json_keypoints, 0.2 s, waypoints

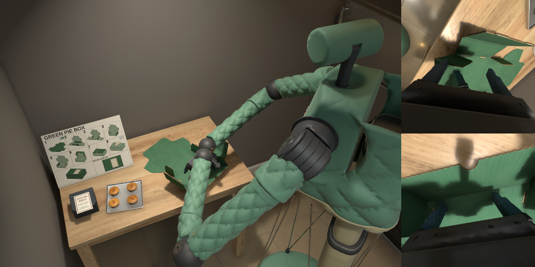R 618 -44 15, 1 0 -100, 11 99 0, 106. L 625 86 101, 36 -5 -93, 92 -12 36, 91. Base. Camera -87 1062 1466, 42 -62 -66, -85 -53 -3
{"right": {"points": [617.4, -44.1, 134.8, 611.3, -107.0, 14.9, 624.8, 18.1, 14.6]}, "left": {"points": [581.7, 91.7, 212.9, 676.1, 79.5, 121.2, 574.0, 92.7, 81.0]}, "base": [0.0, 0.0, 0.000]}

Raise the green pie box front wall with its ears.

{"right": {"points": [615.6, -42.8, 122.7, 608.8, -109.3, 4.7, 622.0, 16.3, 0.8]}, "left": {"points": [603.8, 87.4, 213.4, 694.5, 78.7, 120.7, 602.6, 87.6, 83.5]}, "base": [-0.1, 0.4, 0.000]}
